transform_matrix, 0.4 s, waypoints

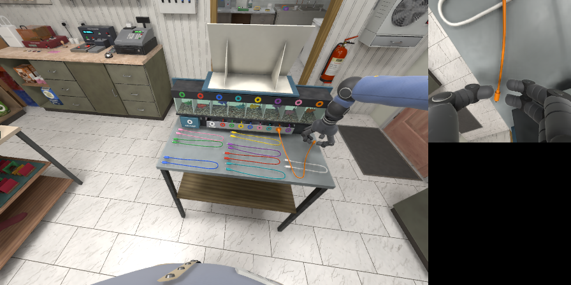R 824 -473 37, 14 -8 -99, 48 88 0, 21, tips 0 -22 159, 15 21 160, -15 21 160. Base. Camera 137 3 706, 68 9 -73, 13 -99 -1
matrix: -0.864 0.483 0.139 0.824 0.477 0.876 -0.075 -0.473 -0.158 0.001 -0.987 0.037; gripper: 0.021; thumb: 0.000 -0.022 0.159; index: 0.015 0.021 0.160; middle: -0.015 0.021 0.160
base: 0.000 0.000 0.000

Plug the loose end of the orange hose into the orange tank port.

matrix: -0.860 0.490 0.143 0.847 0.484 0.872 -0.074 -0.486 -0.161 0.005 -0.987 0.004; index: 0.015 0.021 0.161; middle: -0.015 0.021 0.161
